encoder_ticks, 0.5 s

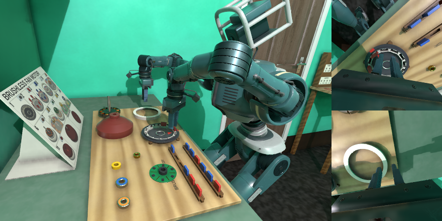R joints 98 74 -90 116 -84 95 -138, 387 -336 78, -1 1 -100, -1 -100 -1, 28. L joints 116 14 -108 113 -70 71 40, 341 0 73, 1 -1 -100, 78 63 0, 20. Torso joints 266. Base. Camera 611 671 431, -31 -87 -38, -95 31 5
3161,2893,1019,3366,1087,3134,481,28,3371,2213,823,3331,1252,2856,2502,20,266,0,0,2048

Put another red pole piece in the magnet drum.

3160,2893,1018,3366,1086,3133,482,28,3387,2469,792,3504,1203,2896,2202,20,268,0,0,2048
